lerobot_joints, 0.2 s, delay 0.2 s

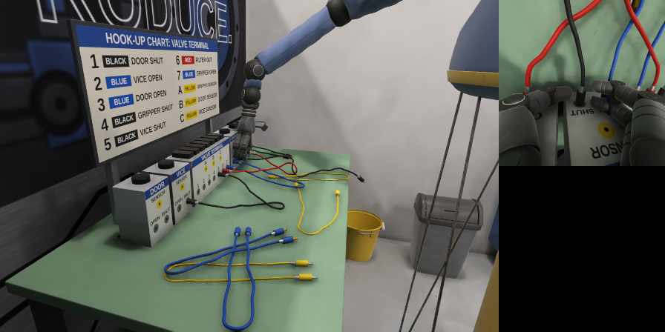R joints 72 73 -105 90 -46 3 33, 660 -612 888, 14 20 -97, 27 93 24, 29, tips 0 -26 159, 15 25 160, -15 25 160. Torso joints 939. Base. Camera 673 595 1287, -3 -94 -33, -100 3 0
{"j1.pos": 71.5, "j2.pos": 72.9, "j3.pos": -104.8, "j4.pos": 90.2, "j5.pos": -46.4, "j6.pos": 3.2, "j7.pos": 33.1, "grip.pos": 19, "thumb_x.pos": 0.0, "thumb_y.pos": -26.5, "thumb_z.pos": 158.5, "index_x.pos": 15.2, "index_y.pos": 24.7, "index_z.pos": 159.9, "middle_x.pos": -15.2, "middle_y.pos": 24.8, "middle_z.pos": 159.9, "t1.pos": 939.4, "forward.pos": 0.0, "left.pos": 0.0, "turn_left.pos": 0.0}

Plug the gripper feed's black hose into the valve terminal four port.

{"j1.pos": 71.8, "j2.pos": 73.3, "j3.pos": -104.6, "j4.pos": 90.8, "j5.pos": -46.8, "j6.pos": 3.1, "j7.pos": 33.2, "grip.pos": 18, "thumb_x.pos": 0.0, "thumb_y.pos": -25.3, "thumb_z.pos": 158.5, "index_x.pos": 15.2, "index_y.pos": 23.8, "index_z.pos": 159.9, "middle_x.pos": -15.2, "middle_y.pos": 24.4, "middle_z.pos": 160.0, "t1.pos": 939.4, "forward.pos": 0.0, "left.pos": 0.0, "turn_left.pos": 0.0}
